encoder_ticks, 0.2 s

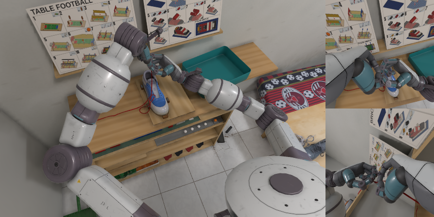R joints 92 32 -55 97 7 9 151, 815 88 1153, -17 93 32, 97 10 21, 0, tips 25 50 133, 31 63 135, 9 56 79. L joints 130 37 -63 93 78 -93 67, 810 86 1176, -12 -33 -94, -98 -11 16, 0, tips 24 -50 133, 28 -65 135, 9 -55 79. Torso joints 318. Base. Camera 176 271 1826, 51 -20 -84, -37 -93 0
3097,2413,1420,3155,2131,2148,3771,0,25,50,133,31,63,135,9,56,79,3523,2470,1326,3105,2933,995,2813,0,24,-50,133,28,-65,135,9,-55,79,318,0,0,2048

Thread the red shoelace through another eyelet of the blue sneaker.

3174,2457,1339,3160,2131,2139,3796,0,26,58,128,30,55,129,9,55,79,3568,2427,1278,3076,2901,911,2778,0,26,-60,128,30,-56,130,9,-55,79,318,0,0,2048
